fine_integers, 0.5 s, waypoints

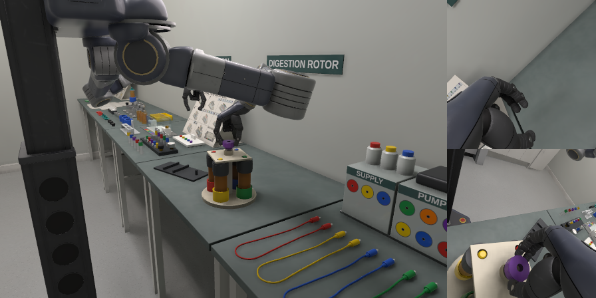R 399 -6 977, 0 0 -100, -59 81 0, 34, tips 15 22 124, 24 71 125, 6 70 125, -10 40 66, -21 39 59. L 454 378 1033, 0 0 -100, -99 16 0, 36, tips 15 -21 124, 24 -72 126, 6 -73 125, -10 -40 66, -21 -39 60. Base. Camera -102 -842 1245, 48 83 -29, 87 -50 -1
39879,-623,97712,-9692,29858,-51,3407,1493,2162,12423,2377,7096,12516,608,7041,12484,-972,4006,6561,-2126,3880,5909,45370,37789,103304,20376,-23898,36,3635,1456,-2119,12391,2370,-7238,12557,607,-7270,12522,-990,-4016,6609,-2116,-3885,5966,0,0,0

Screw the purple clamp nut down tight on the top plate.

39879,-623,97112,-8759,30173,-83,1648,1781,4685,11683,2263,5946,12183,612,5974,12125,-968,4000,6029,-2023,3983,5384,45341,37747,103331,20399,-23931,6,3653,1468,-2101,12393,2371,-7243,12562,610,-7274,12518,-1002,-4059,6547,-2091,-3879,5965,-61,16,2
